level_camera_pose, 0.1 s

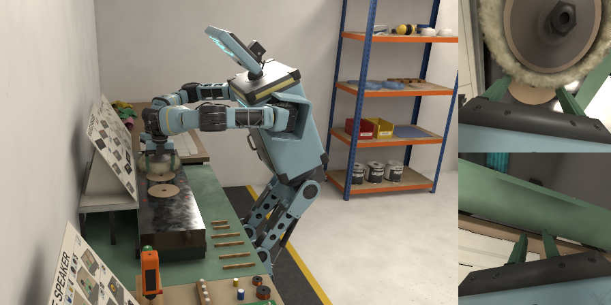R -367 756 2017, 0 100 0, -73 0 -69, 30. L -268 679 1648, -1 100 0, 97 1 24, 90. Base. Camera 835, 1 34 94, 100 -3 0
R408689754500600500427500431030 L433670662499600500597501524090 B500500500

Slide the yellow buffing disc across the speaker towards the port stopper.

L430670674499600500597501523090
